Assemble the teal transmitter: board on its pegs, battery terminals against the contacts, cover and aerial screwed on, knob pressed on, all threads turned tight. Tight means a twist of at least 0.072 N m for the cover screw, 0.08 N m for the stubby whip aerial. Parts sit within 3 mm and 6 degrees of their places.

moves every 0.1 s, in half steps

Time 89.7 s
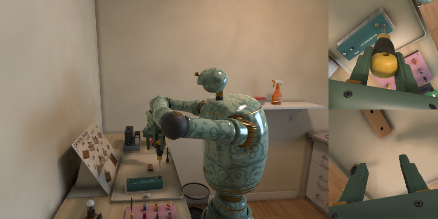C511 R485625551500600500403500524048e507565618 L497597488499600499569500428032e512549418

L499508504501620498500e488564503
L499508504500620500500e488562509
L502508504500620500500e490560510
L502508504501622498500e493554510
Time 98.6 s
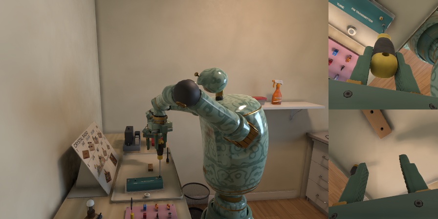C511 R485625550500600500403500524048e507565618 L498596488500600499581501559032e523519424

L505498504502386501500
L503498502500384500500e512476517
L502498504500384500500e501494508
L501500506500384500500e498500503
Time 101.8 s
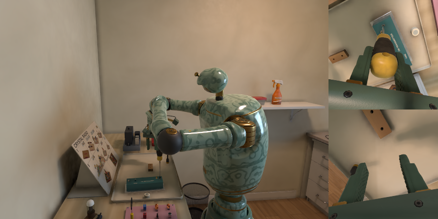C511 R485625551500600500403500524048e507565618 L496598489499600499441499420031e509563422

Le501508498
L502508501501508498500
L502508501500506500500
hold
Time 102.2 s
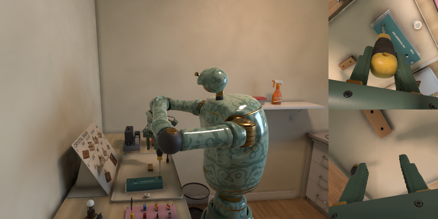C511 R485625550500600500403500524048e507565618 L497598490499600499432499426031e509562421

L500506500501502498500
L500500500501490498500
L500490500501474498500
L496466499502456501500
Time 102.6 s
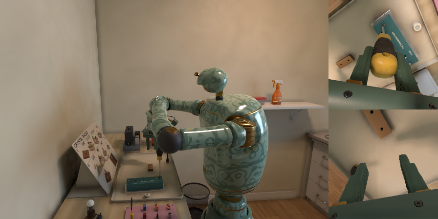C511 R485625550500600500403500524048e507565618 L496597490500600499439499421031e509561421

L488450499502440501500
L480464497500422500500
L475486497500408500500
L474496495500402500500e507466500
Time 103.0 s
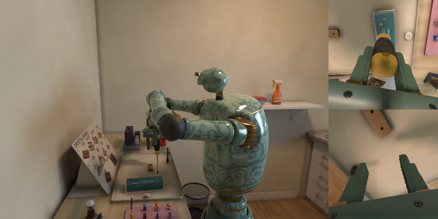C511 R485625551500600500403500524048e507564618 L493590489500600500482500402031e511549421

L474498495500400500500
L474500495499400502500
L474500495499400502500
L475498497502400501500
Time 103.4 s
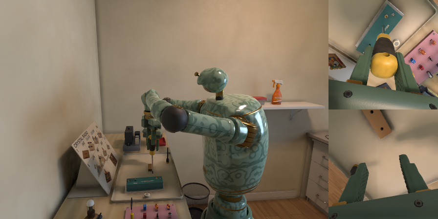C511 R485625551500600500403500524048e507564618 L486590488500600499562500422031e512541421

L475498497502400501500
L475500497500402500500
L474500495500402500500
L474500495499400502500
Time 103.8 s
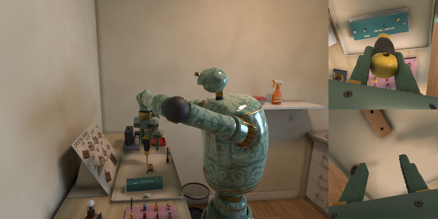C511 R485625551500600500403500524048e507564618 L480590487500600500599500485031e514534423

L475498497499400502500
L475498497500400500500
L475500497502400501500
L474500495502400501500
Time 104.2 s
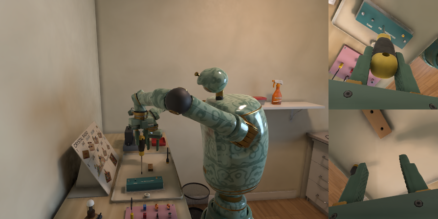C511 R485625551500600500403500524048e507564618 L475591486500600500582500557031e516527428

L474498495500400500500
L474498495500400500500e500492517
L475498497500402503500e491512506
L476500495500400503500e492512504
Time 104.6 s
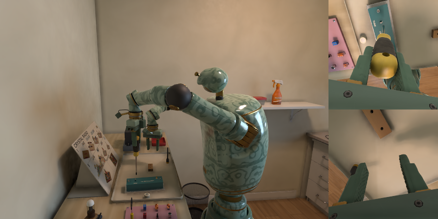C511 R485625551500600500403500524048e507564618 L469591486500600500530500596031e516526431

L475500494500400500500e491512508
L475500497500400500500e490514510
L474502498502402501500e487520508
L477502498500412503500e489518504
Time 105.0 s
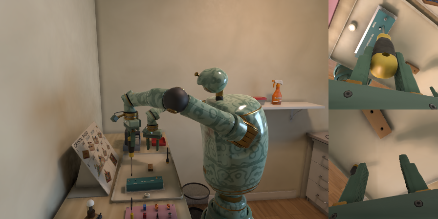C511 R485625551500600500403500524048e507565618 L464591485500600500456500590031e513529433

L482504497500426500500e491516506
L490502497500456500500e496506505
hold
hold
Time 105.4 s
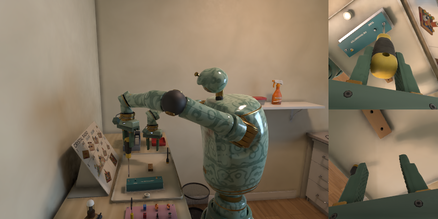C511 R485625551500600500403500524048e507565618 L460592484500600500422500563031e512531434

hold
L503506500500500500500
L503514500
L503518500
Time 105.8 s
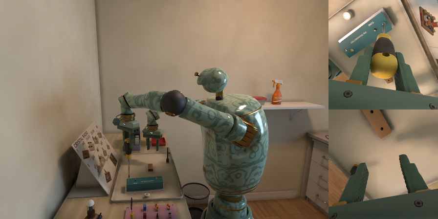C511 R485625550500600500403500524048e507565618 L460593484500600500422500563031e512531434

L502516501
L502516501
L500516500
hold
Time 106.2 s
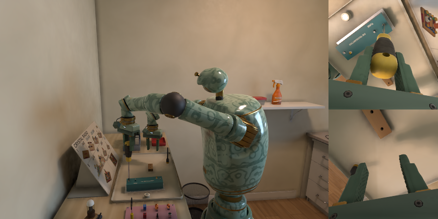C511 R485625551500600500403500524048e507564618 L460596484499600500422500563031e511533434

hold
hold
L504508498501544498500
L505506496500592500500
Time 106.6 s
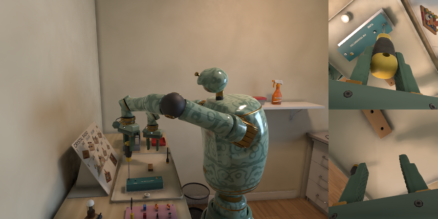C511 R485625551500600500403500524048e507565618 L460597484499600499431500572031e511534433

L504506495501610498500
L502506494500612497500
L501504496501612498500
L501504496501614498500
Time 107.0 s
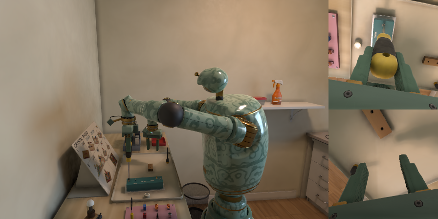C511 R485625551500600500403500524048e507565618 L461597483499600499496501600031e509542429

L501504496501614498500
L498506496501614498500
L497504498501612498500
L497504498501612498500
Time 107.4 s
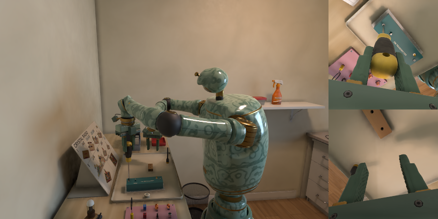C511 R485625550500600500403500524048e507565618 L460597482499600499578501562031e508550428

L498504499501612498500
L497504500501614498500
L496504502501614498500
L496504502501612498500
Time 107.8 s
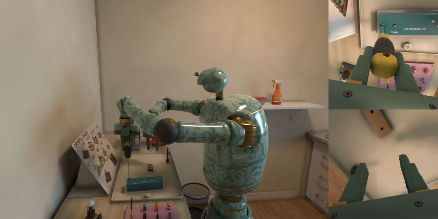C511 R485625550500600500403500524048e507565618 L459597482499600499599500483031e506557429

L498504503501612498500
L498506503501606498500
L499506502503568500500
hold
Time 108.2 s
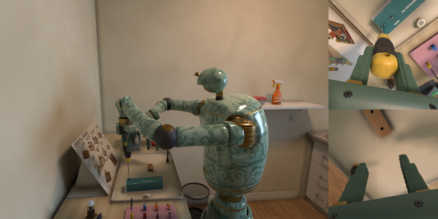C511 R485625551500600500403500524048e507565618 L458597482500600499567499426031e505563431

hold
hold
L502496501500488500500
L502488501500468500500
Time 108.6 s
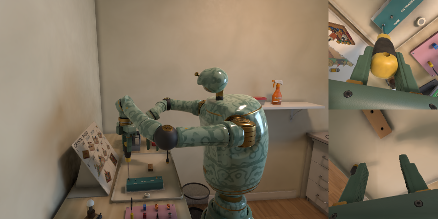C511 R485625550500600500403500524048e507565618 L458597482500600499566500425031e505562431

L504486501502436501500
L507492498502410501500
L507496498500396500500e506470489
L506498499500394500500
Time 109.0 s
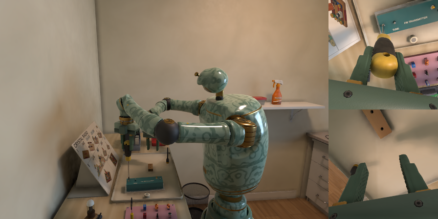C511 R485625550500600500403500524048e507565618 L459595482499600500597501477031e506556429

L506498499500394500500
L506496499500392500500
L507498500500392500500
L506498505502394501500
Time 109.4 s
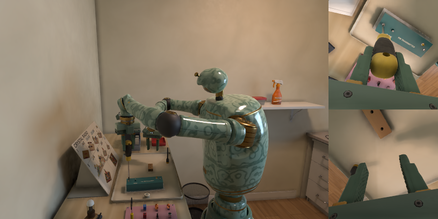C511 R485625550500600500403500524048e507565618 L460595482499600499589501546031e508548428

L505498504502394501500
L505498504501392498500
L504498505500392500500
L501498506500392500500
